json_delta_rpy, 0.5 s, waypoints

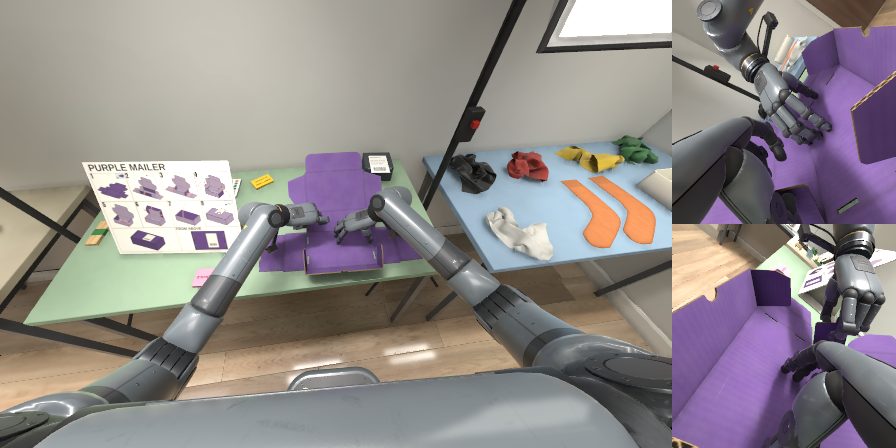R 550 -100 19, 3 -1 -100, 15 99 0, 94, tips 16 -9 123, 29 101 125, 6 102 124, -17 102 121. L 594 38 66, 44 -17 -88, -14 96 -26, 23, tips 17 -19 108, 26 -73 109, 6 -44 75, -13 -40 67. Base. Head -4 52. Camera 118 -6 662, 62 -4 -79, -7 -100 0

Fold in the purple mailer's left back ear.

{"right": {"position": {"x": -1.6, "y": -1.0, "z": -20.0}, "rotation": {"roll": -3.5, "pitch": 2.0, "yaw": -0.3}, "grip": 1.00, "thumb": {"thumb_x": 0.1, "thumb_y": -0.1, "thumb_z": 0.0}, "index": {"index_x": 0.0, "index_y": 0.8, "index_z": -0.5}, "middle": {"middle_x": 0.0, "middle_y": 11.0, "middle_z": 0.7}, "ring": {"ring_x": -0.3, "ring_y": 0.2, "ring_z": 0.0}}, "left": {"position": {"x": 27.6, "y": -37.8, "z": -25.0}, "rotation": {"roll": 5.4, "pitch": 5.7, "yaw": 2.9}, "grip": 0.23, "thumb": {"thumb_x": -0.3, "thumb_y": -0.2, "thumb_z": 0.1}, "index": {"index_x": -0.3, "index_y": -0.4, "index_z": 0.2}, "middle": {"middle_x": 0.0, "middle_y": 0.0, "middle_z": 0.1}, "ring": {"ring_x": 0.0, "ring_y": 0.0, "ring_z": 0.1}}}
